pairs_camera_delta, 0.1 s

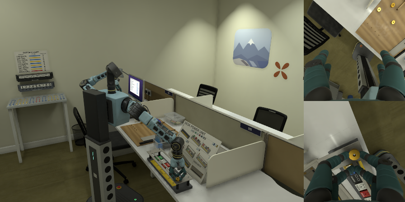R 153 459 1372, 2 96 29, -100 2 -1, 18, tips 18 -17 131, 19 17 131, -19 7 127, -19 -5 127. L -359 -78 2202, 2 96 29, 91 11 -40, 112, tips 19 66 131, 19 -66 131, -19 -66 131, -19 66 131. Base. Camera 1672, -2 -96 -28

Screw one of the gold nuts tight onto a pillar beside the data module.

R: position x=+1 y=+0 z=+0 rotation rx=+0.2 ry=+3.3 rz=+1.1 grip=-15 thumb thumb_x=+0 thumb_y=+13 thumb_z=-5 index index_x=+0 index_y=-20 index_z=-8 middle middle_x=+0 middle_y=-6 middle_z=-3 ring ring_x=+0 ring_y=+7 ring_z=-4 | L: position x=+0 y=+0 z=+0 | base forward=+0 left=+0 turn_left=+0.0
